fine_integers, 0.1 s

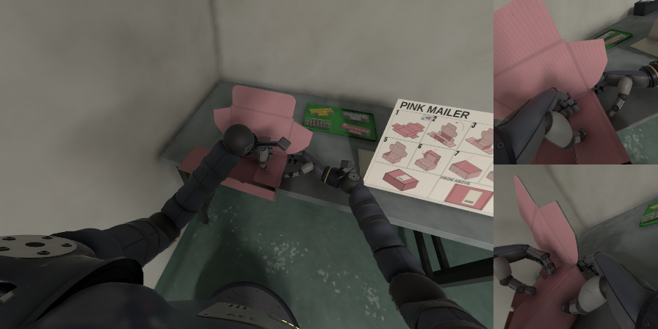R 571 12 53, -32 91 -25, 93 36 12, 73, tips 15 7 126, 21 92 126, 4 96 126, -12 97 122, -28 94 107. L 532 73 96, 2 -23 -97, -100 0 -2, 38, tips 15 -23 123, 21 -74 125, 4 -77 125, -12 -79 121, -27 -81 109. Base. Head 16 51. Camera 120 22 584, 61 18 -77, 28 -96 0
57072,1188,5274,-10208,-16405,-9376,7264,1458,683,12575,2073,9248,12645,417,9645,12552,-1204,9651,12167,-2757,9389,10748,53190,7295,9565,21099,-21078,2629,3807,1502,-2257,12332,2115,-7443,12513,388,-7685,12501,-1214,-7854,12144,-2727,-8065,10899,0,0,0,2873,8889

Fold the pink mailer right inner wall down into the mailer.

57274,1160,5016,-10226,-16364,-9355,8552,1558,-517,12375,2075,9636,12554,415,9674,12554,-1209,9694,12172,-2820,9684,10620,53399,7288,9340,21090,-21056,2629,4696,1499,-1556,12435,2115,-7743,12513,384,-7802,12563,-1213,-7911,12147,-2729,-8067,10898,-18,0,2,2861,8887
